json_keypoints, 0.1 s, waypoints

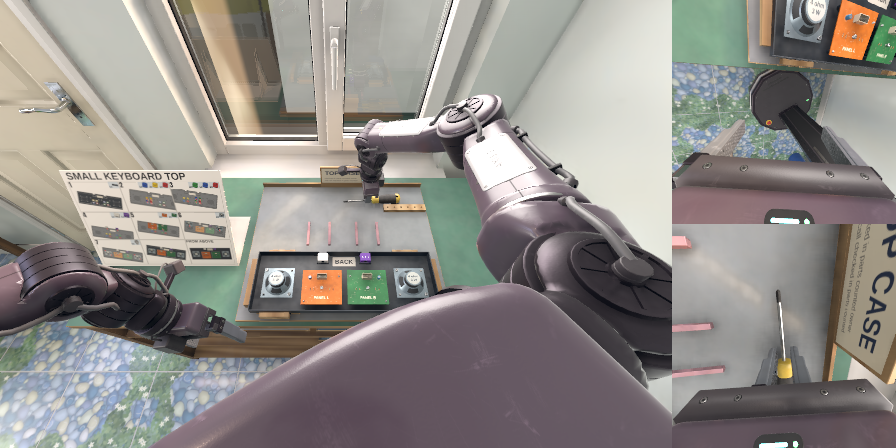R 578 -433 43, 9 -9 -99, 88 -45 12, 18. L 330 122 175, -26 -25 -93, -46 -82 35, 110. Base. Head -30 55. Camera 119 -37 732, 49 -29 -82, -50 -87 0
{"right": {"points": [567.4, -421.7, 161.8, 561.1, -424.1, 40.5, 594.5, -441.1, 45.0]}, "left": {"points": [360.5, 152.7, 286.5, 299.9, 69.1, 197.3, 359.2, 175.5, 151.9]}, "base": [0.0, 0.0, 0.000], "head": [-0.524, 0.960]}

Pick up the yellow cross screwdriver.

{"right": {"points": [566.4, -421.7, 147.4, 560.7, -424.5, 26.1, 594.1, -441.6, 30.8]}, "left": {"points": [360.0, 152.5, 286.7, 299.7, 68.8, 197.3, 359.0, 175.3, 152.1]}, "base": [0.3, 0.5, 0.000], "head": [-0.529, 0.960]}
